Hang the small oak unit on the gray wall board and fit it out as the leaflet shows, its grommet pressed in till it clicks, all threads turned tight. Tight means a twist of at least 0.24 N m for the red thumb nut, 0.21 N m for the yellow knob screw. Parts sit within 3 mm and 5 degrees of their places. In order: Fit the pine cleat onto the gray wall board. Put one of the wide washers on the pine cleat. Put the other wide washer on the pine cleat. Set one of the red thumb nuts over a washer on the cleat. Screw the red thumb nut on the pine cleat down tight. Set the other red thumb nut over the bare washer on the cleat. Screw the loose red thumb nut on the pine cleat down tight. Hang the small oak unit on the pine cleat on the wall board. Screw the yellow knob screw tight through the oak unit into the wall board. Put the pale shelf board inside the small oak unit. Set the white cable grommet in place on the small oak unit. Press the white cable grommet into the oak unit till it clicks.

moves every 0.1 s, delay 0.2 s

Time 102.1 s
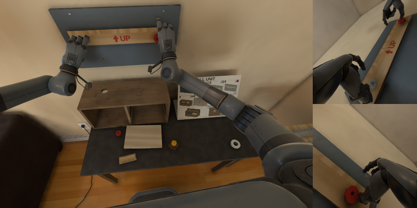C552 R502564408491499600495400499041t510508623i527589625m506544575r487540567e575591302 L416574395491501600450586495025t517482607i527425609m506456574r487460567e382556272 E491552

R477498498 L496501499
R480491497t510502501
R485485497t512507502
R494480497t515511502 L496499498
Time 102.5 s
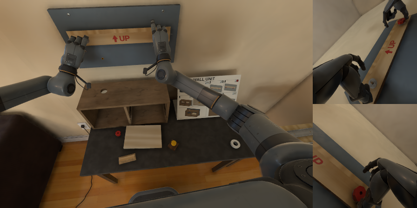C552 R496565408491501600494400500057t507493621i527589625m506544575r487540567e570592303 L415574395491501600450586495025t517482607i527425609m506456574r487460567e381556271 E491552

R505478499t510516502 L498498497
R518489501t503514501 L503499499
R524499502t500509500 L508500502
R522507504500501500500t498503500 L507500503
